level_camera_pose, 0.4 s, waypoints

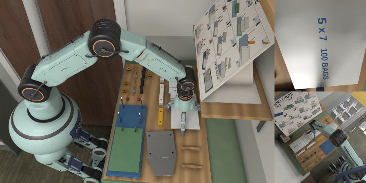R 160 904 608, 4 100 0, 77 -3 -63, 142, tips 0 -85 145, 75 44 144, -73 42 145. Base. Camera 932, -5 76 65, 100 6 0
R540726402504600500577497437142t500500500i500500500m500500500 B500500500

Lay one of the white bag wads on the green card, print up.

R539726402501600500581499441142i501499500m499500500
